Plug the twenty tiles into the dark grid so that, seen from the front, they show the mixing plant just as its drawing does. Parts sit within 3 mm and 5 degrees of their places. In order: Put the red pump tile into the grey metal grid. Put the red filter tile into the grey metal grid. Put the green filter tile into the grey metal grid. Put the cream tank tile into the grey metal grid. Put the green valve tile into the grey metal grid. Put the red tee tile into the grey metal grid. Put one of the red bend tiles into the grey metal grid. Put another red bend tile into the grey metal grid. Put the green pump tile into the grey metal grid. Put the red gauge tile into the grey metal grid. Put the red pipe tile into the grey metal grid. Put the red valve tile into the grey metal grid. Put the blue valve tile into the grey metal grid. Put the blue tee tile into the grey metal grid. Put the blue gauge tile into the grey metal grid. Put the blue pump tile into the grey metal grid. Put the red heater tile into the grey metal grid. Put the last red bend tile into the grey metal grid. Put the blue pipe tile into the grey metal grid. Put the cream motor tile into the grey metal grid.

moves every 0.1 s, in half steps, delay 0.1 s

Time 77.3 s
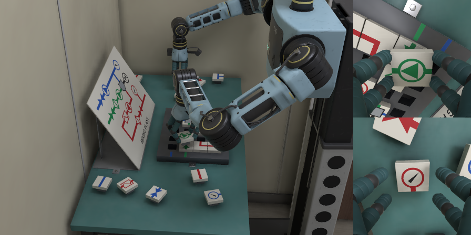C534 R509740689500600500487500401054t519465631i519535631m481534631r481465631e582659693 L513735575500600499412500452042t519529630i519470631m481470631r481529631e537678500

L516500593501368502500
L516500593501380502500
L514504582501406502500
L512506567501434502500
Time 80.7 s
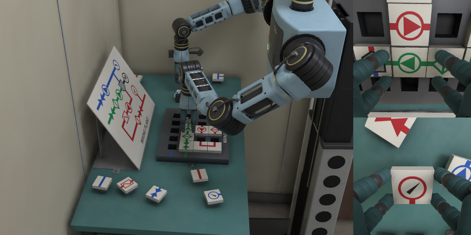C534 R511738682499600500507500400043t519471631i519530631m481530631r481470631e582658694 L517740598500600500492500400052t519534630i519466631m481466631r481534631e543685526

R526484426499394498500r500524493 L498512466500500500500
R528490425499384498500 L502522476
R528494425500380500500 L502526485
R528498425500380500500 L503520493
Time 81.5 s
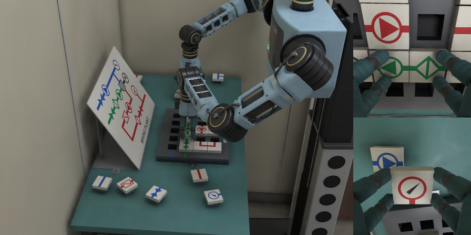C534 R519735657500600500599500485042t519471630i519530631m481529631r481471631e583657694 L517743592500600500492500400053t519535630i519466631m481465631r481535631e544686520

R528498425500380500500 L516466406500522500500
R528498425500380500500 L523480370500550500500
R528498425500380500500 L525490350500582500500
R528500425500382500500 L529496341497610499500
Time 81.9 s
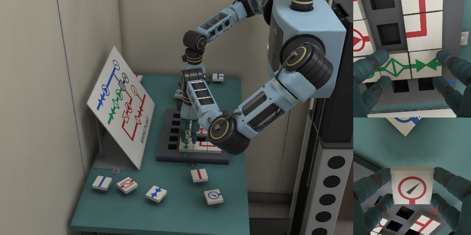C534 R524735645500600500583500555042t519471630i519530631m481529631r481471631e581661692 L519738576499600501474501403054t519536631i519466631m481465631r481535631e543687506

R526500426500386500500 L529498341497626499500
R526502426499398498500 L528502348496630498500
R527502428497416499500 L525506362498624497500
R526504431497438499500 L522512389498600497500
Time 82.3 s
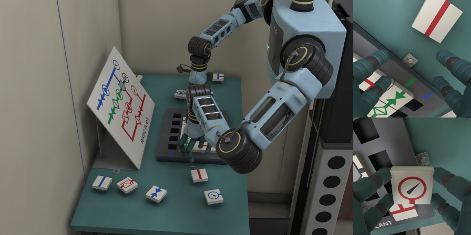C534 R528736630500600500527500596042t519471630i519530631m481529631r481471631e576668688 L523738546499600501412500453054t519536631i519466631m481465631r481535631e548677474

R523504440498460501500 L516516418499572498500
R516504460500478500500 L509512453499540498500
hold
hold
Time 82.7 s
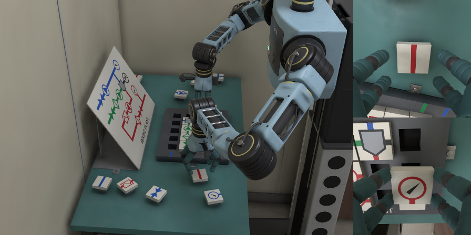C534 R531736623500600500509500600042t519471630i519530631m481529631r481471631e574671686 L525740536500600501402500483054t519536631i519466631m481465631r481535631e552672466

L502500499
hold
hold
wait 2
R501500502
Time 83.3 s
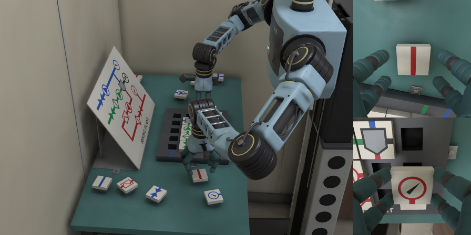C534 R531736622500600500508500600042t519471630i519530631m481529631r481471631e574672685 L525740536500600500401500483054t519536631i519466631m481465631r481535631e553672465

L500500500
hold
R503500501
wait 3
Re515522491
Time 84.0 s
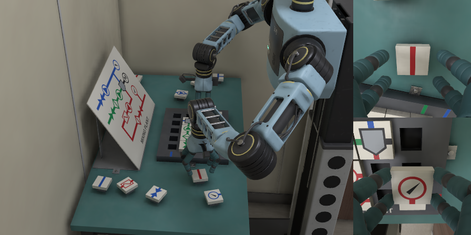C534 R531737623500600500508500600042t519471630i519530631m481529631r481471631e574672685 L525740536500600500401500483054t519536631i519466631m481465631r481535631e553672465

Re528540481
Re539554475
Re542558468
Re541554467
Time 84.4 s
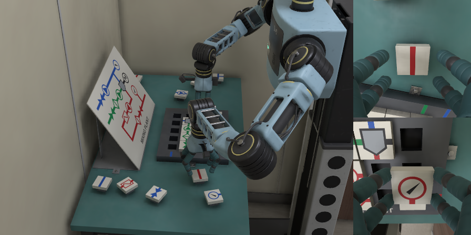C534 R531737623500600499508500600042t519471630i519530631m481529631r481471631e578677683 L525740536500600500401500483054t519536631i519466631m481465631r481535631e553672465

hold
hold
hold
hold
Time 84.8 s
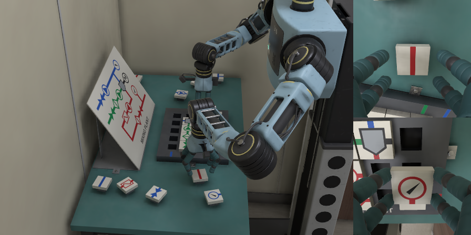C534 R531737623500600500508500600042t519471630i519530631m481529631r481471631e583683679 L525740536500600500401500483054t519536631i519466631m481465631r481535631e553672466

R502508499501498502500
R503516498501496502500
R503520498
R502516499500498500500
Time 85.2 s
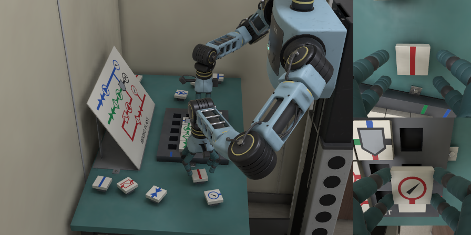C534 R531738623500600500507500600042t519471630i519530631m481529631r481471631e583684679 L525740536500600500401500483054t519536631i519466631m481465631r481535631e553672466

hold
R502504499
hold
hold
